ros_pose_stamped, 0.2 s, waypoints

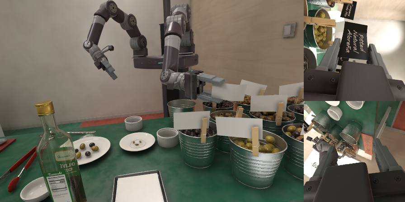R 457 -45 270, -3 73 -69, -61 -56 -57, 74. L 514 537 239, 23 97 -11, 18 6 98, 56. Camera 1052 690 376, -75 -60 -29, -61 79 -7
right_pose: {position: {x: 0.4565, y: -0.0449, z: 0.2704}, orientation: {x: -0.871, y: 0.291, z: 0.138, w: 0.371}}
right_gripper: {position: 0.0744}
left_pose: {position: {x: 0.5142, y: 0.5370, z: 0.2385}, orientation: {x: 0.146, y: 0.729, z: 0.668, w: 0.027}}
left_gripper: {position: 0.0556}

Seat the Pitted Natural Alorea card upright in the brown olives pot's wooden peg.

right_pose: {position: {x: 0.4563, y: -0.0448, z: 0.2705}, orientation: {x: -0.871, y: 0.291, z: 0.139, w: 0.371}}
left_pose: {position: {x: 0.5150, y: 0.5461, z: 0.2321}, orientation: {x: 0.146, y: 0.729, z: 0.668, w: 0.024}}
left_gripper: {position: 0.0528}
